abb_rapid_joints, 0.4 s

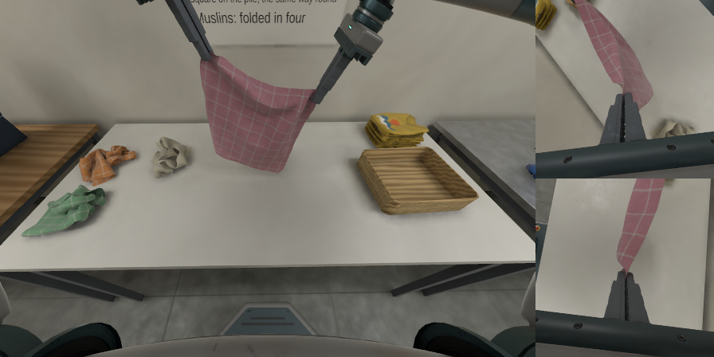R joints 118 39 -99 93 -57 77 -38, 625 -135 346, 6 38 -92, 100 0 6, 2. L joints 125 34 -97 83 121 -87 -71, 649 147 442, 16 -30 -94, -82 49 -29, 3. Torso joints 653. Base. Head 0 49. Camera 134 0 575, 66 0 -75, 0 -100 0
T_ROB_R: MoveAbsJ [118.3,38.8,-99.3,93.0,-57.3,77.4,-37.6], vmax, fine, tool0;
T_ROB_R: g_MoveTo 1.8;
T_ROB_L: MoveAbsJ [125.0,34.1,-96.8,82.6,121.0,-86.8,-71.3], vmax, fine, tool0;
T_ROB_L: g_MoveTo 2.8;
Set_torso [653.2];
Set_base [0.0,0.0,0.0];
Set_head [0.0,48.7];

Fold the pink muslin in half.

T_ROB_R: MoveAbsJ [120.2,32.8,-100.9,83.3,-60.4,82.6,-40.5], vmax, fine, tool0;
T_ROB_R: g_MoveTo 3.1;
T_ROB_L: MoveAbsJ [123.2,33.3,-99.8,77.6,122.2,-83.7,-62.7], vmax, fine, tool0;
T_ROB_L: g_MoveTo 5.9;
Set_base [0.0,-0.2,0.0];
Set_head [0.0,48.6];
